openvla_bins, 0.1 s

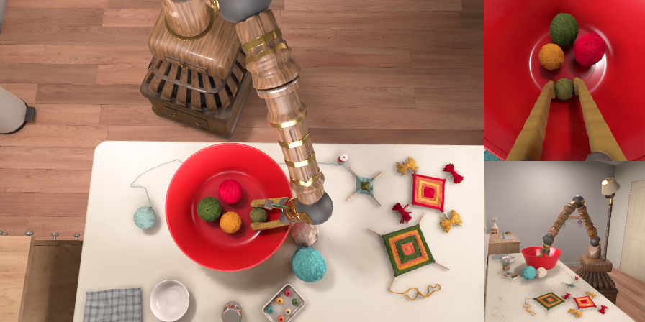R 55 189 1167, -43 21 88, 0 -97 23, 52. Camera 1218, -1 -24 -97

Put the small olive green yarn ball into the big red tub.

128 128 128 128 128 128 80
